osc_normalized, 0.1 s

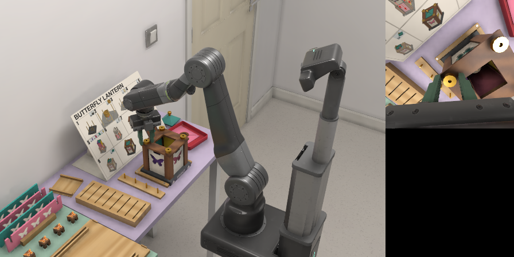R 526 -63 163, 1 0 -100, -58 -82 -1, 34. Base. Camera -444 1200 1378, 42 -69 -59, -85 -52 1

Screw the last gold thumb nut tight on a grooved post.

[0.000, 0.000, 0.000, -0.005, -0.004, 0.187, 1.00, 0.000, 0.000, 0.000]
